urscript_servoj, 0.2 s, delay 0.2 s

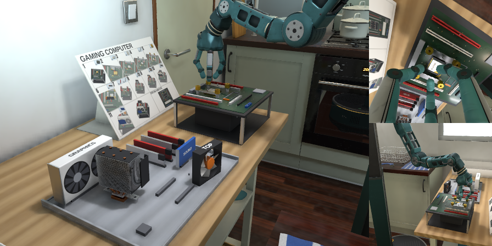R joints 49 25 81 10 -67 165, 419 -371 169, 0 0 -100, -82 58 0, 30, tips 0 -24 153, 20 11 152, -20 12 153. Torso joints 824. Base. Camera 515 758 488, -1 -91 -41, -100 1 0
servoj([0.8639, 0.4294, 1.4139, 0.1769, -1.1687, 2.8811])
rq_move(203)
set_thumb([0.000, -0.024, 0.153])
set_index([0.020, 0.011, 0.152])
set_middle([-0.020, 0.012, 0.153])
set_torso([0.824])
set_base([0.000, 0.000, 0.0000])

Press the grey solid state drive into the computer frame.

servoj([0.8707, 0.4223, 1.4318, 0.1824, -1.1788, 2.8763])
set_thumb([0.000, -0.025, 0.152])
set_index([0.020, 0.012, 0.152])
set_middle([-0.020, 0.012, 0.152])
set_base([0.079, 0.000, 0.0023])
